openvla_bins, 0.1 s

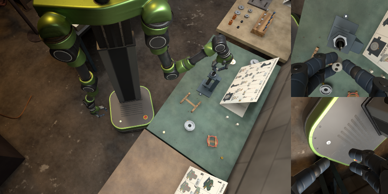R -394 147 1665, 54 22 82, 43 -90 -5, 29, tips 0 -24 145, 12 23 147, -12 23 146. L 482 -188 1161, 2 40 91, 95 28 -14, 6, tips 0 11 146, 12 -11 147, -12 -11 147. Base. Camera 2042, -2 -40 -92

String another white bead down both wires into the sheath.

128 128 128 128 128 128 58 128 128 128 128 128 128 128 128 128 128 128 128 128 128 128 0 128 128 128 128 128 128 128 128 128 128 128 128
